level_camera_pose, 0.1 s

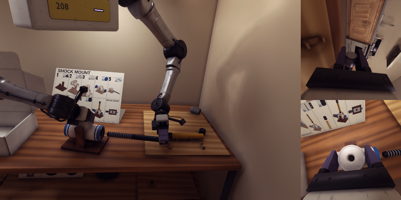R -273 391 688, 12 64 76, 99 0 -15, 70. L 84 458 635, 7 50 -86, -9 -86 -51, 28. Base. Camera 539, 2 39 92, 100 -6 0
R432598422512564576599500485070 L521614409507550414491414449028 B500500500

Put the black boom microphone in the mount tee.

R432598422511564576599500485060 L519616409506549413492413451000
